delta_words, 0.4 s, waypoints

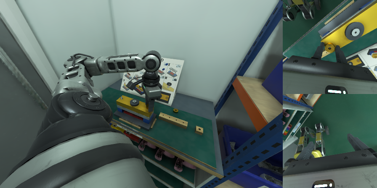R 294 198 -257, 0 100 0, 53 0 -85, 110. L 37 304 333, 0 100 0, -24 0 97, 37. Base. Head 58 35. Camera 1251, 0 58 82, 100 0 0

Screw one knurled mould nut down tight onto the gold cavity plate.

R right 0 L right 1 up 1 ccw 55 open 3 B500500500 E499500
